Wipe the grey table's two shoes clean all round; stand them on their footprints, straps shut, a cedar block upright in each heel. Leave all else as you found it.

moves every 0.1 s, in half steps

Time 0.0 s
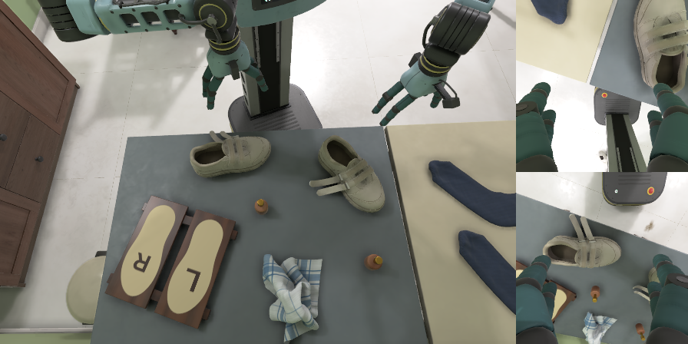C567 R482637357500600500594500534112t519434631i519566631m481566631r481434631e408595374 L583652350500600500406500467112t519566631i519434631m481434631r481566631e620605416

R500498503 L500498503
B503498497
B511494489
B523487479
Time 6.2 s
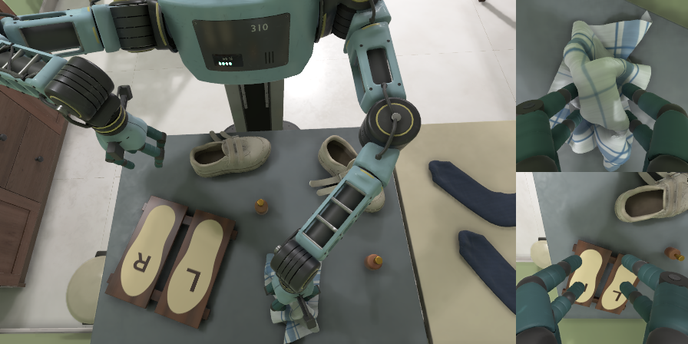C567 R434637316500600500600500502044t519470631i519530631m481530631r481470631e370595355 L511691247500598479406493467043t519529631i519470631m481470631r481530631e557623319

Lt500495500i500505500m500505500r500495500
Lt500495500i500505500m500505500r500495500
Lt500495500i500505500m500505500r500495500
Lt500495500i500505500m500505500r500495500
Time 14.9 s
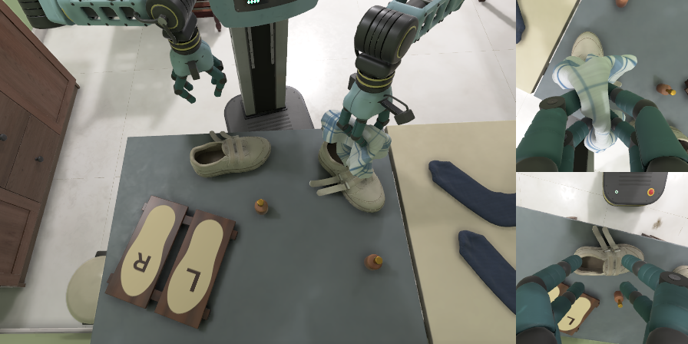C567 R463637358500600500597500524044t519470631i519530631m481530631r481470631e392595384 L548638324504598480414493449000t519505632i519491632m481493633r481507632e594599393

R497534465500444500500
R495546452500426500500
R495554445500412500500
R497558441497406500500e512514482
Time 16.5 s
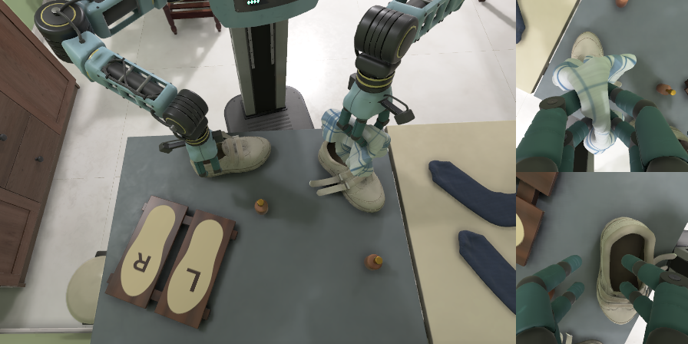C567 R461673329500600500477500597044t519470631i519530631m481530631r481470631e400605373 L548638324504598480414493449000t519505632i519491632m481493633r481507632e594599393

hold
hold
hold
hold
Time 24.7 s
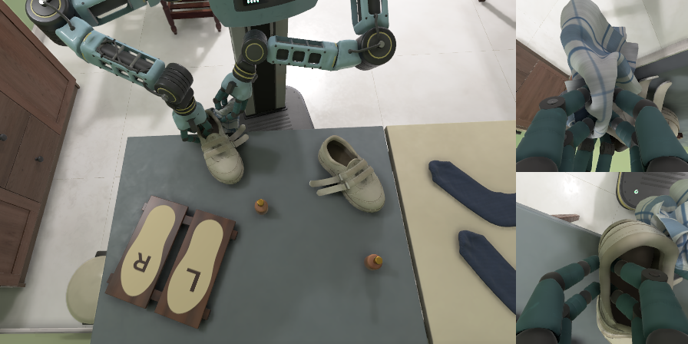C567 R448685357500600500593500537000t518492630i519508630m481506630r481492630e384613393 L468686373454582466576516437000t519505632i519491632m481496631r481508633e570650394

L528500436
L513498461t500473483i500538474m500533476r500463473
L493498507t500478488i500530482m500525484r500470481
L474500549t500477487i500532481m500527483r500468480
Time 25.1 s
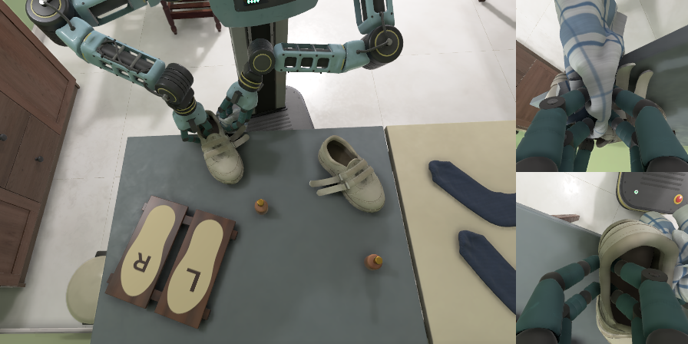C567 R448685357500600500593500537000t518492630i519508630m481506630r481492630e384613393 L472686366454582466576516437000t519505632i519491632m481496631r481509633e572649394

L465500567t500475485i500535477m500530479r500465476
L480500544t500472482i500538473m500533475r500462472
L506498498t500470480i500541469m500536472r500459468
L526500457m500536471r500459467
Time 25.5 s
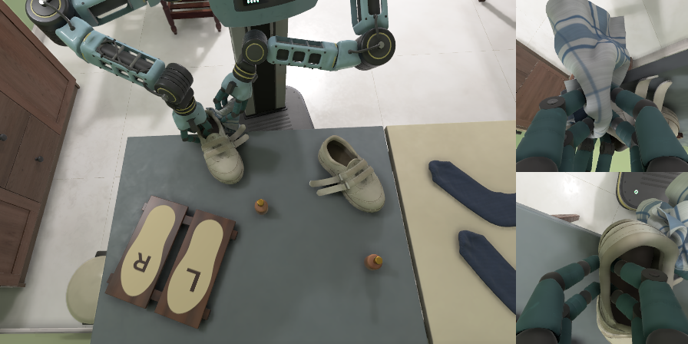C567 R448685357500600500593500537000t518493630i519508630m481506630r481492630e384613393 L468686373454582466576516437000t519505632i519491632m481496631r481508633e570651394

L528500436
L512500462t500473483i500538474m500533476r500462473
L491498509t500478488i500530482m500525484r500470481
L475498550t500477487i500532481m500527483r500468480
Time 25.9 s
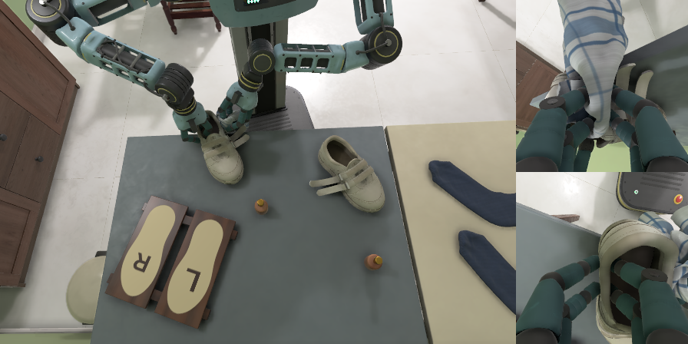C567 R448685357500600500593500537000t518492630i519508630m481506630r481492630e384613393 L472686366454582466575516436000t519505632i519491632m481496631r481509633e572649394

L465500567t500475485i500535477m500530479r500465476
L480500544t500472482i500538473m500533476r500462472
L507500500t500470480i500541469m500536472r500459468
L526500457m500536471
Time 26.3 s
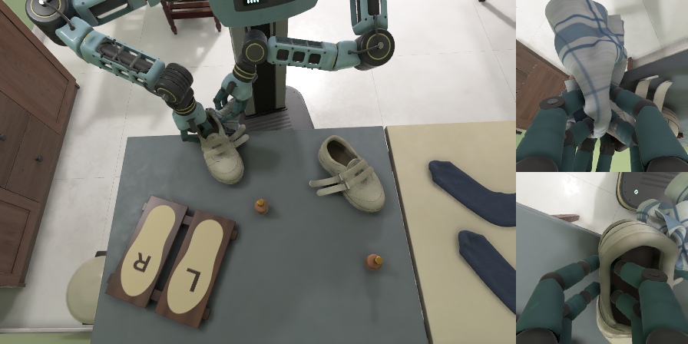C567 R448685357500600500593500537000t518493630i519509630m481506630r481492630e384613393 L468686373454582466576516436000t519505632i519491632m481496631r481509633e569651395

L529500435m500536472
L512498462t500475485i500534478m500529480r500466477
L491498509t500481490i500526486m500521488r500474485
L475498550
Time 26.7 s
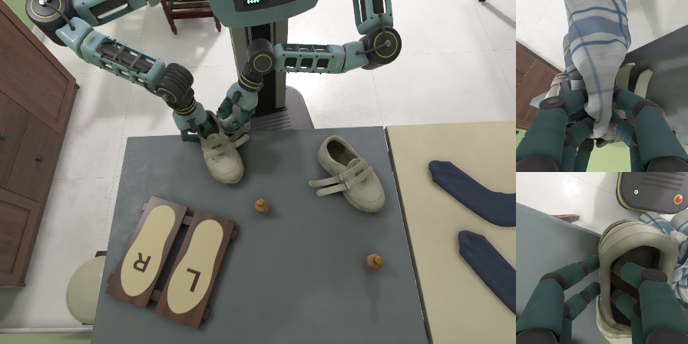C567 R448685357500600500593500537000t518492630i519508630m481506630r481492630e384613393 L472686366454582466575516436000t519505632i519491632m481496631r481509633e572650395

L463500569t500478488i500530482m500525484r500470481
L480500544t500476486i500534479m500528481r500466478
L507500500t500473484i500537475m500531478r500463474
L521500475t500471481i500540471m500534474r500460470
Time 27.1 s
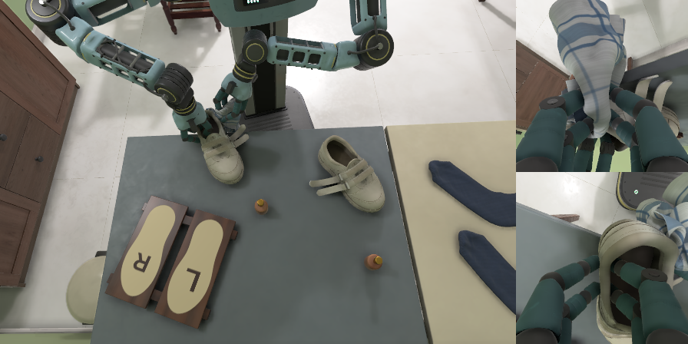C567 R448685357500600500593500537000t518493630i519508630m481506630r481492630e384613393 L468686373454582466575516436000t519505632i519491632m481496631r481509633e569652395

Lt500470480i500541469m500536472r500459468
Lt500475485i500534478m500529480r500466477
Lt500481490i500526486m500521488r500474485
Lt500483491i500524488m500519490r500476487
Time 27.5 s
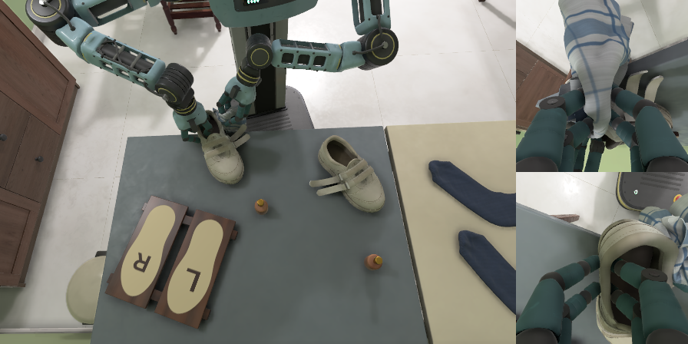C567 R449685357500600500593500537000t518493630i519509630m481506631r481492630e384613393 L471686370454582466575516436000t519505632i519491632m481496631r481509633e571652395

hold
hold
hold
hold
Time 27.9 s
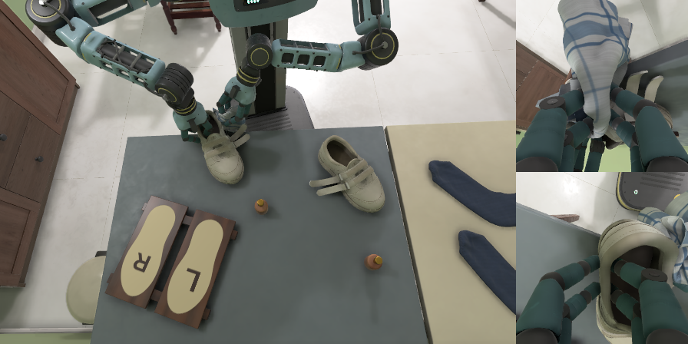C567 R449685357500600500593500537000t518493630i519509630m481506631r481492630e384613393 L471686370454582466575516436000t519505632i519491632m481496631r481509633e571652395

hold
hold
hold
hold
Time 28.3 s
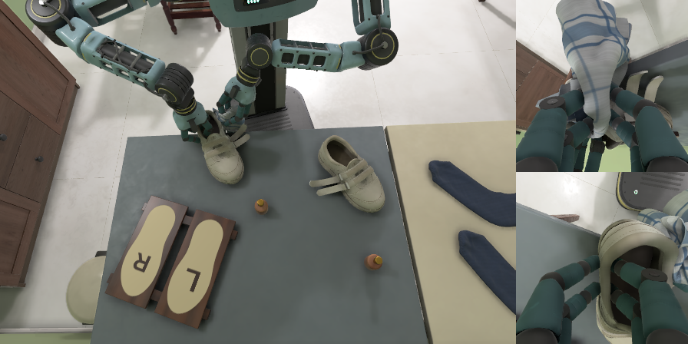C567 R449685357500600500593500537000t518493630i519509630m481506631r481492630e384613393 L471686370454582466575516436000t519505632i519491632m481496631r481509633e571652395

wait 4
L515478507
L529456509497502500500
L544436506491514494500
L548434498482530488500t500480490i500528485m500522487r500472484
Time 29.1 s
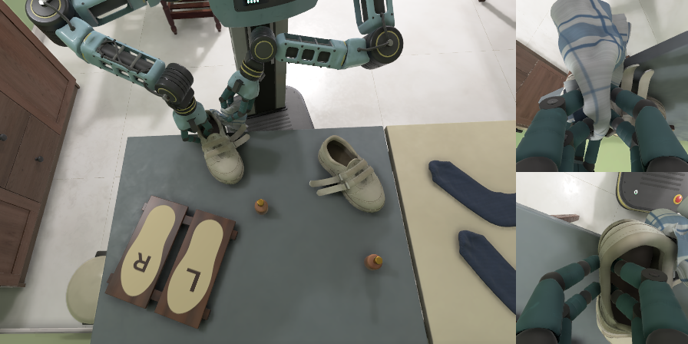C567 R449685357500600500593500537000t518493630i519509630m481506631r481492630e384613393 L473682371454582466575515436000t519505632i519491632m481496631r481509633e575650395

L542448482470550479500t500477487i500531481m500526483r500468480
L533468467461566474500t500475485i500535478m500529480r500465477e538434477
L526482457456574470500t500476486i500533479m500528481r500467478e531432478
L522488455455578468500t500475485i500535478m500529480r500465477
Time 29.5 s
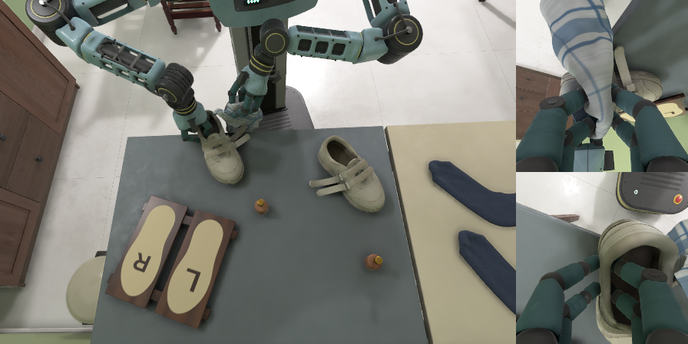C567 R449685357500600500593500537000t518493630i519509630m481506631r481492630e384613393 L480674366453581465548491413000t519505633i519491632m481496631r481509633e581640391

L522488455455578468500t500473483i500538474m500532477r500462473
L522488455455578468500t499471480i500540470m500535473r500459469
L520488453453578470500t499470479i500542468m500536471r500458467
L520490453453578470500
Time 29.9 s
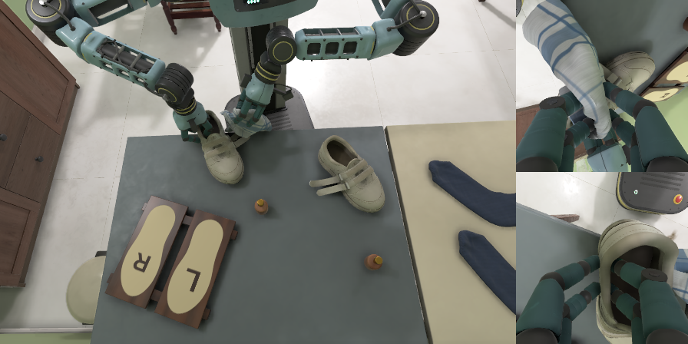C567 R449685357500600500593500537000t518493630i519509630m481506631r481492630e384613393 L484672358453581466501462408000t519505632i519491632m481496631r481509633e585630389

L520490453452578468500
L522490455452578468500e512452496
L520490456451578469500e513452498
L519490454452576471500
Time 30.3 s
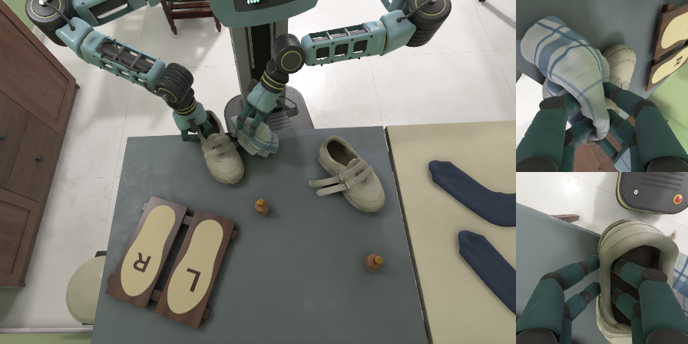C567 R449685357500600500593500537000t518493630i519509630m481506631r481492630e384612393 L487671351452581465459445427000t519505632i519491632m481496631r481509633e587622389

L518494453453574470500
L511500450457568472500
L491520447469550481500
L470538445482528488500
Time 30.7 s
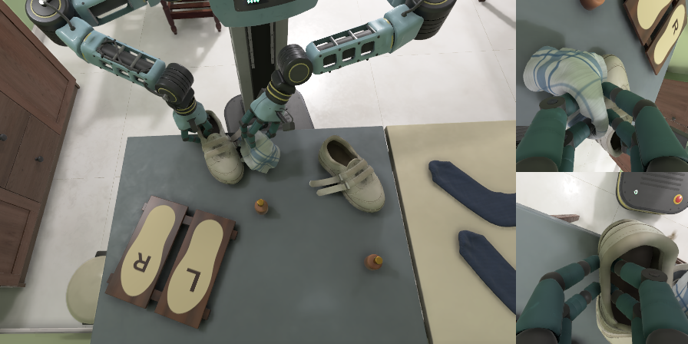C567 R449685357500600500593500537000t518493630i519509630m481506631r481492630e384613393 L489671341451580465425441471000t519505632i519491632m481496631r481509633e587617388

L456546456
L449542470t499470480
L448536483
L451532491
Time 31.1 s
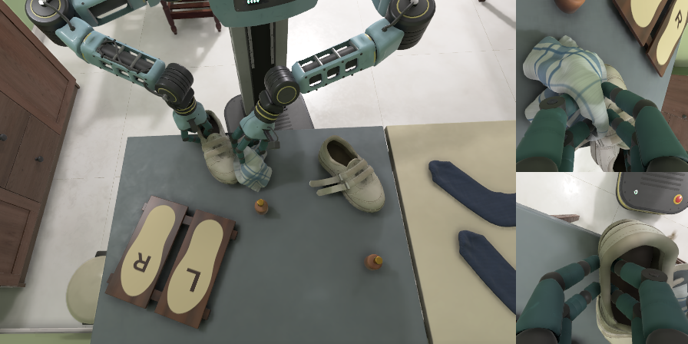C567 R449685357500600500593500537000t518493630i519509630m481506631r481492630e384612393 L481678335451580465422442476000t519505632i519491632m481496631r481509633e577621385

L466522495
L483512500
hold
hold
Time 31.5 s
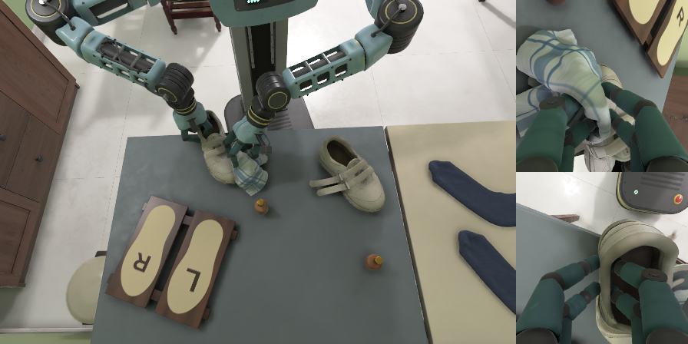C567 R449685357500600500593500537000t518493630i519509630m481506630r481492630e384612393 L477680334452580465422442476000t519505632i519491632m481496631r481509633e572623384

hold
Ri500463472 L496504498
L500508463
L497510428
L476508419
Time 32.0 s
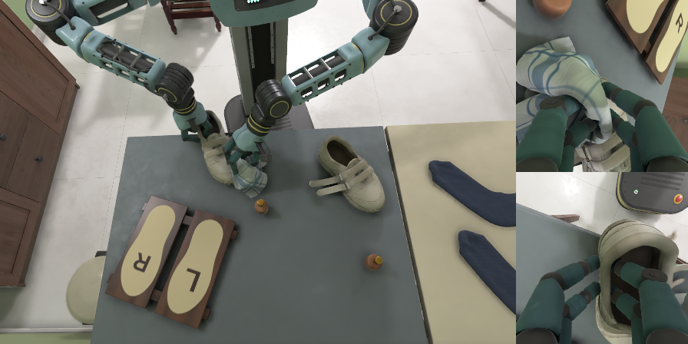C567 R449685357500600500593500537000t518493630i519509630m481506630r481492630e384613393 L477681329451580465422442476000t519505632i519491632m481496631r481509633e570624384

L447502444
L431498503
L437500553
L495500575
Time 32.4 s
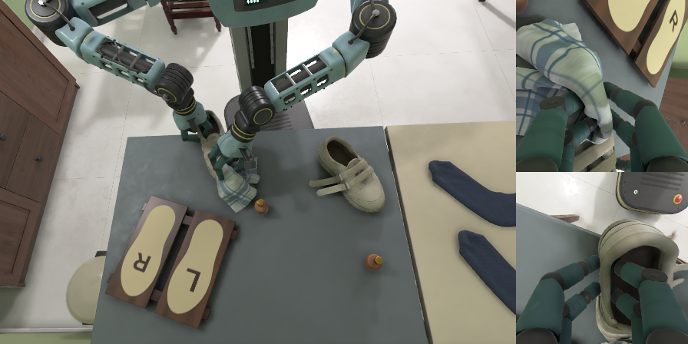C567 R449685357500600500593500537000t518493630i519509630m481506631r481492630e384613393 L467681326451580465422442476000t519505632i519491632m481496630r481509633e559624383

L556502563
L576508507
L553506447
L502506427
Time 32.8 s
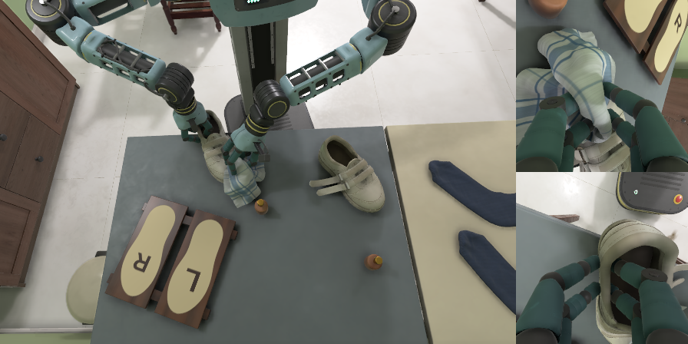C567 R449685357500600500593500537000t518493630i519509630m481506630r481492630e384613393 L476681326451580465422442476000t519505632i519491632m481496630r481509633e569624384

L457502444
L434500504
L440498553
L497498574
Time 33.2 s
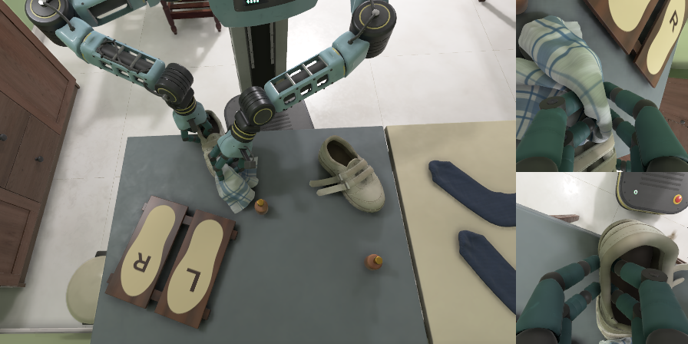C567 R449685357500600500593500537000t518493630i519509630m481506631r481492630e384612393 L467681327451580465422442476000t519505632i519491632m481496630r481509633e559624383

L556502563
L575510505
L554508449
L502506427
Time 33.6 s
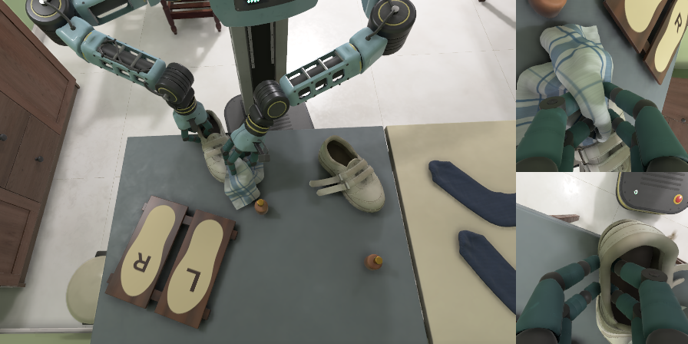C567 R449685357500600500593500537000t518493630i519509630m481506631r481492630e384613393 L476681327451580465422442476000t519505632i519491632m481496630r481509633e569623384

L457502444
L432498502
L439498552
L498498573
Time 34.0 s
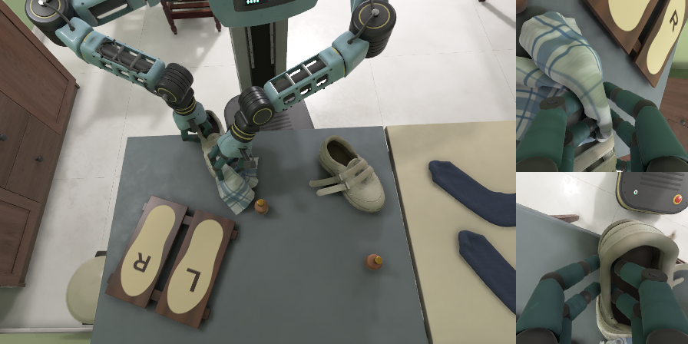C567 R449685357500600500593500537000t518493630i519509630m481506631r481492630e384613393 L467681325451580465422442476000t519505632i519491632m481496630r481509633e559624383

L557504562t499472482i500539472m500533475r500461471
L577510504t499470480i500542469m500536472r500458468
L553508447i500542468
L503508426
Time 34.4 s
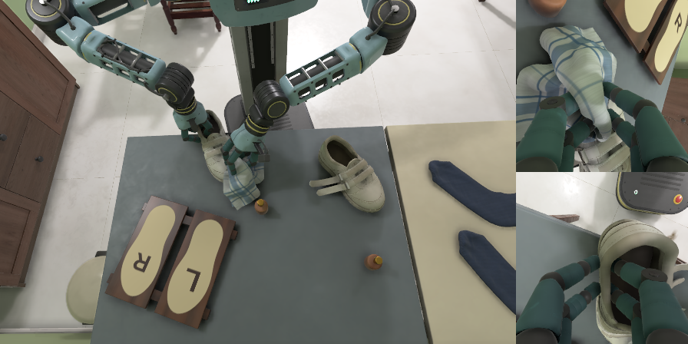C567 R449685357500600500593500537000t518493630i519509630m481506631r481492630e384612393 L476681329451580464422442476000t519505632i519491632m481496630r481509633e569623384

L459504443
L432500502
L439498552
L497498574
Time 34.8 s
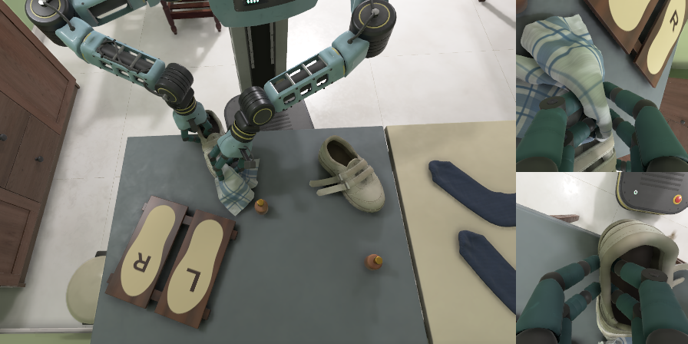C567 R449685357500600500593500537000t518493630i519509630m481506631r481492630e384613393 L467681327451580465422442476000t519505632i519491632m481496631r481509633e559624383

Rt500524486r500534475 L557504562
L577510504
L555508446
L503508426
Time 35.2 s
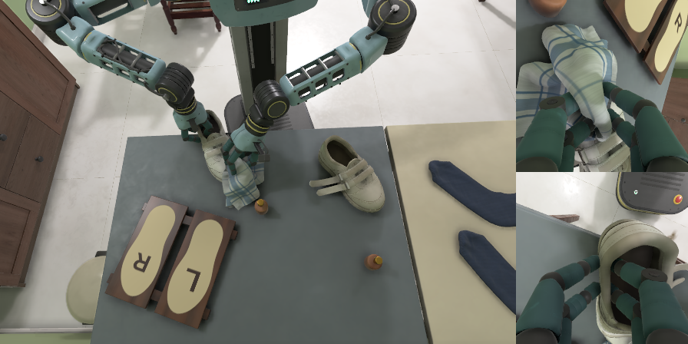C567 R449685357500600500593500537000t519493630i519509630m481506631r481492630e384613393 L476681329451580464422442476000t519505632i519490632m481496631r481509633e569623383

L459504443
L431500500
L438498550m500536471
L497498574r500458467
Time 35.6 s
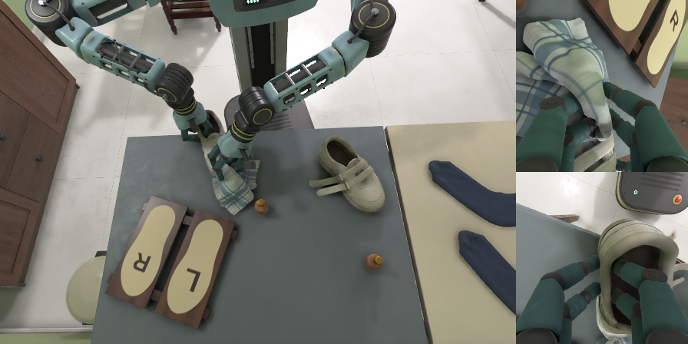C567 R449685357500600500593500537000t519493630i519509630m481506631r481492630e384613393 L467681327451580465422442476000t519505632i519490632m481496631r481509633e559624383

L557502562
L577510504
L555508446
L503508426
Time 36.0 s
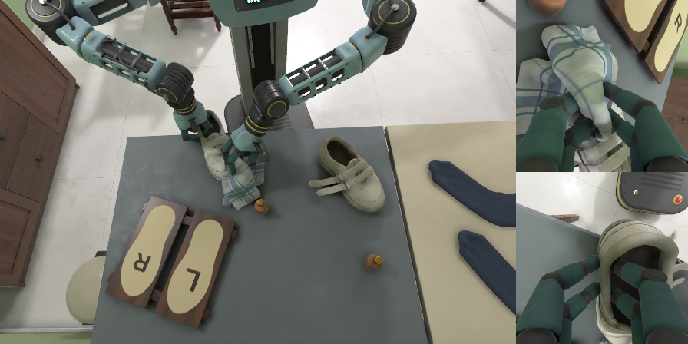C567 R449685357500600500593500537000t519493630i519509630m481506631r481492630e384613393 L476681327451580465422442476000t519505632i519490632m481496631r481509633e569623383

L459504443
L433500499
L438498550
L497498574
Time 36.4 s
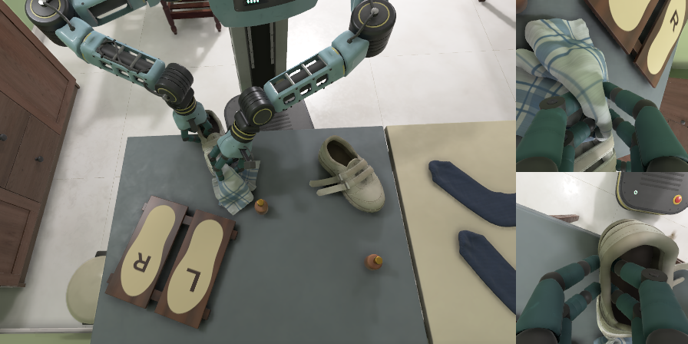C567 R449685357500600500593500537000t519493630i519509630m481507631r481492630e384613393 L467681327451580465422442476000t519505632i519490632m481496631r481509633e559623383

L557502562
L577510504
L555508446
L503508426
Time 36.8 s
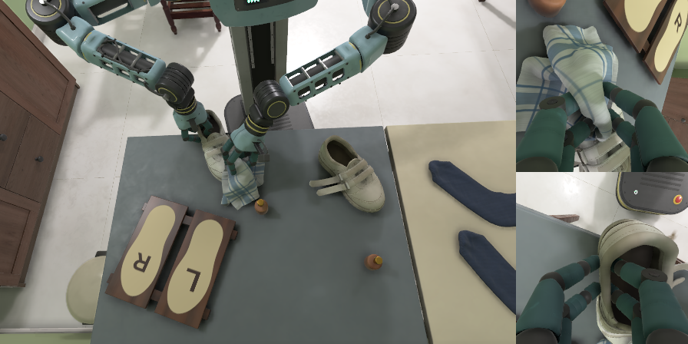C567 R449685357500600500593500537000t519493630i519509630m481506631r481492630e384613393 L476681327451580465422442476000t519505632i519490632m481496631r481509633e569622383

L459504443
L433500499
L438498550
L498498573
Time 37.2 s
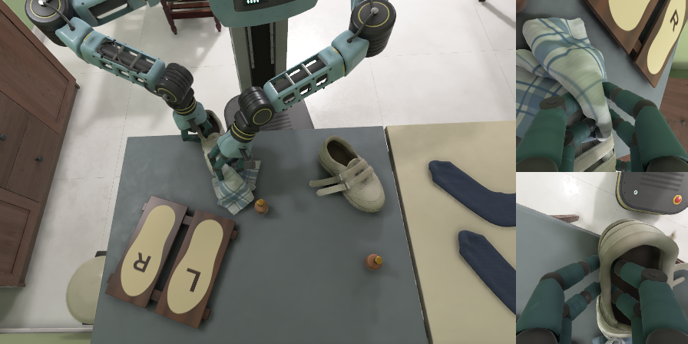C567 R449685357500600500593500537000t519493630i519509630m481507631r481492630e384613393 L466681327451580465422442476000t519505632i519490632m481496631r481509633e559623383

L557502562
L577510504
L559508448
L532510438
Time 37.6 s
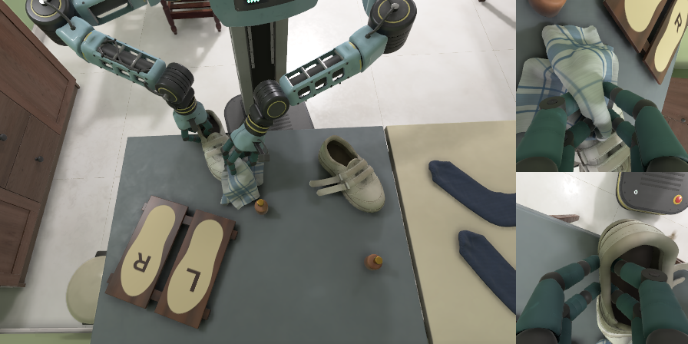C567 R449685357500600500593500537000t519493630i519509630m481506631r481492630e384613393 L476681329451580464422442476000t519505632i519490632m481496631r481509633e569622383

L515506459
L505504484
L504504495
hold
hold
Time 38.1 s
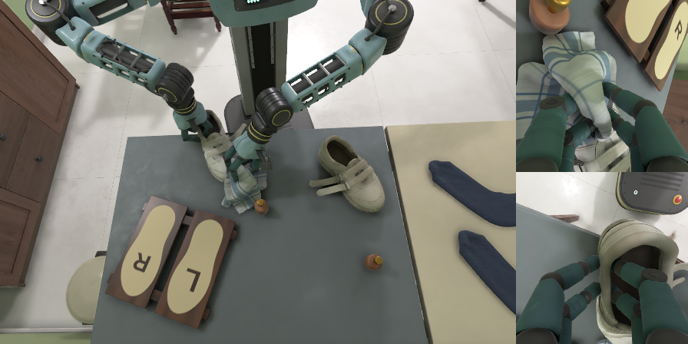C567 R449685357500600500593500537000t519493630i519509630m481506631r481492630e384613393 L477682324451580465422442476000t519505632i519490632m481496631r481509633e567623383

L522484506
L542462517500498500500
L569434537505490504500
R501498502 L583416561514478509500
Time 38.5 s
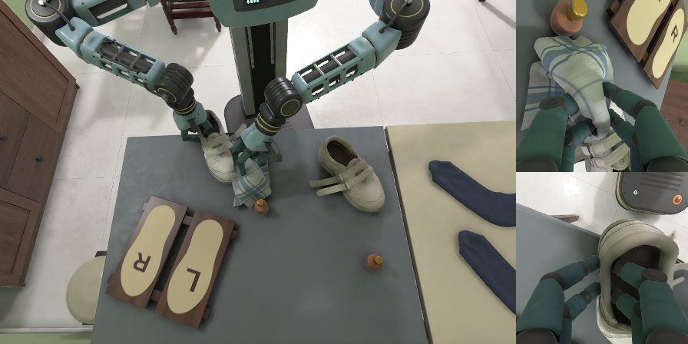C567 R449685357500600501593500537000t519493630i519509630m481506631r481492630e384613393 L484675327451580464424441473000t519505632i519490632m481496631r481509633e574620384

R501478502i500463471m500466473r500534476 L590414588527458517500
R504454502499506498500 L590420608538440525500
R513446508499530498500 L589426623545426529500
R525452514499558498500 L587428630549420531500
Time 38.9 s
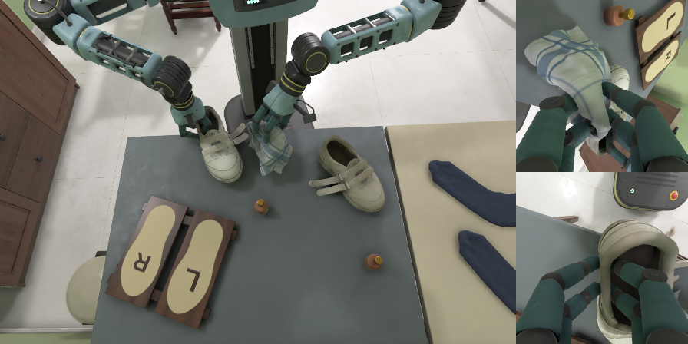C567 R450679358501600500596499528000t519493630i519509630m481507631r481493630e383612394 L499662345452580464448441438000t519505632i519491632m481496631r481509633e594613391

R536472516500580500500 L585430628549420531500e594476568
R543486511500592500500 L582436623548422529500e587474573
R546496506500594500500 L571446604542434524500e570480566
R548498502500596500500 L555458583533448518500e551488554
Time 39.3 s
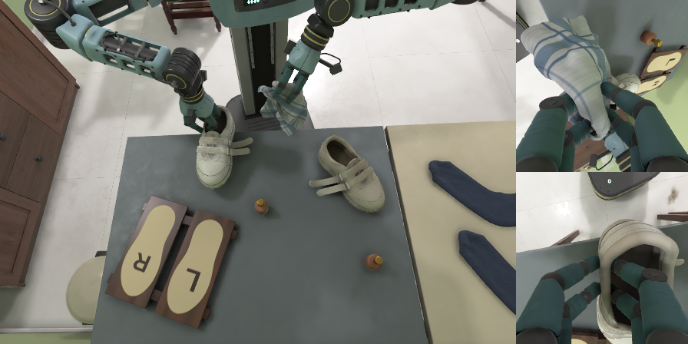C567 R457677359500600500597500477000t519493630i519509630m481506631r481493630e386611389 L512651365454581464491455411000t519505632i519491632m481496631r481509633e610609404

R549498496499596498500 L535474551521468512500e531490537
R550498491499596498500 Le516496518
R550498484499596498500
R549498479499596498500e542486452 Lt499475485i500536476m500530479r500464476
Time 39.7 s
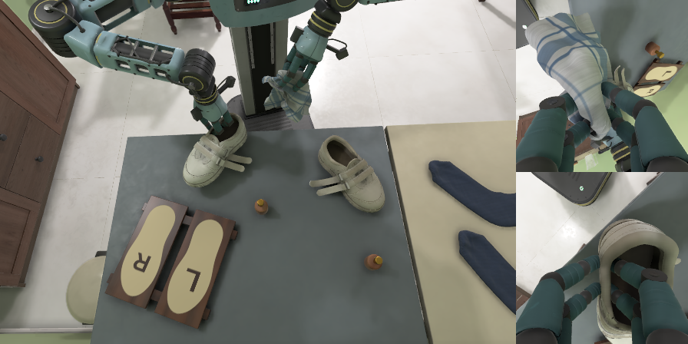C567 R465677357500600501569500428000t519493630i519509630m481506631r481493630e392609381 L515649370454582464502461408000t520504632i519491632m481496631r481509633e614608408

R546498474499598498500e544486456 Lt499480489i500528484m500522486r500472483
R542496470497598500500 Lt499483492i500524488m500518490r500476487
R537496466500596500500
R530496463500596500500
